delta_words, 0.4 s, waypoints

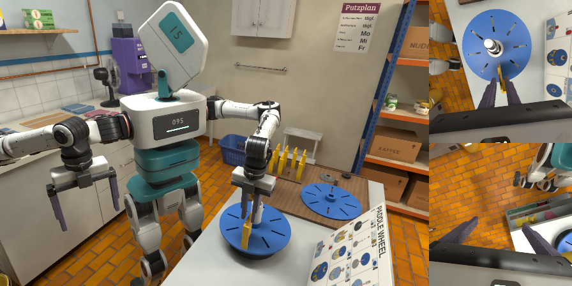R -335 508 555, 0 100 0, 80 0 59, 128. L 132 584 651, 0 100 0, 88 0 -48, 23. Base. Camera 768, 1 44 90, 100 -3 0

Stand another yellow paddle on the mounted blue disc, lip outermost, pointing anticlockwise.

R right 0 L left 16 up 47 away 54 open 3 B500500500
